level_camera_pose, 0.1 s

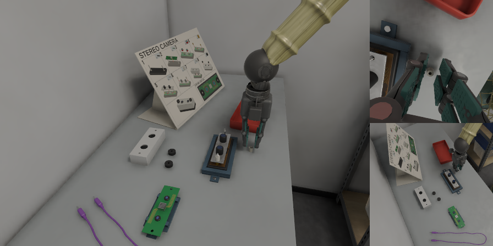R 185 456 611, -1 100 0, 96 1 -29, 22. Camera 498, -3 54 84, 100 5 0
R546614403499600500596501471022

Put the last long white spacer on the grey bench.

R543605400499600500596501471022
